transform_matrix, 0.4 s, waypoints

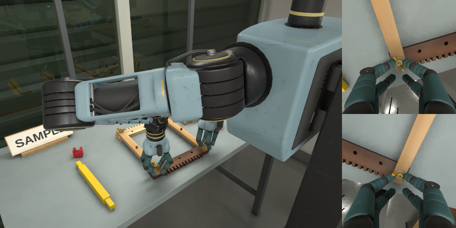R 332 -80 51, 1 1 -100, 32 -95 -1, 16, tips 18 -16 131, 19 16 131, -19 15 131, -19 -16 131. L 350 151 46, 0 -1 -100, -37 -93 1, 11, tips 19 14 131, 19 -13 130, -19 -15 131, -19 15 131. Base. Camera -173 542 641, 65 -57 -50, -65 -76 1
right matrix: 0.948 0.317 0.007 0.332 0.317 -0.948 0.008 -0.080 0.009 -0.006 -1.000 0.051; gripper: 0.016; thumb: 0.018 -0.016 0.131; index: 0.019 0.016 0.131; middle: -0.019 0.015 0.131; ring: -0.019 -0.016 0.131
left matrix: 0.927 -0.374 0.003 0.350 -0.374 -0.927 -0.009 0.151 0.006 0.007 -1.000 0.046; gripper: 0.011; thumb: 0.019 0.014 0.131; index: 0.019 -0.013 0.130; middle: -0.019 -0.015 0.131; ring: -0.019 0.015 0.131
base: 0.000 0.000 0.000

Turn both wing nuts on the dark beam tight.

right matrix: 0.729 -0.684 0.004 0.337 -0.684 -0.729 0.002 -0.062 0.001 -0.004 -1.000 0.051; gripper: 0.013; thumb: 0.018 -0.015 0.131; index: 0.019 0.015 0.131; middle: -0.019 0.015 0.132; ring: -0.019 -0.015 0.131
left matrix: 0.926 -0.377 -0.003 0.350 -0.377 -0.926 -0.006 0.151 0.000 0.006 -1.000 0.042; gripper: 0.017; thumb: 0.019 0.016 0.132; index: 0.019 -0.016 0.131
